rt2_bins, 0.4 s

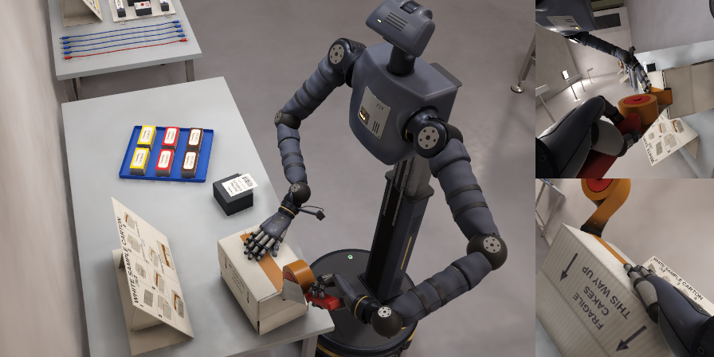R 489 58 135, 39 19 -90, 81 38 44, 31, tips 56 104 74, 27 145 95, 5 154 99, -18 146 96, -40 123 84. L 527 371 352, 72 -51 -47, 52 85 -13, 10, tips 31 -32 123, 15 -61 125, 5 -54 123, -8 -34 104, -23 -20 79. Base. Camera 1052 1057 1648, -34 -62 -71, -89 46 2

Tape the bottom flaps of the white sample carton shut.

0 128 128 128 128 128 128 177 128 128 128 128 128 129 128 128 129 128 127 129 128 127 129 131 138 111 93 131 135 254 128 128 128 128 128 128 128 128 128 128 128 128 128 128 128 128 128 128
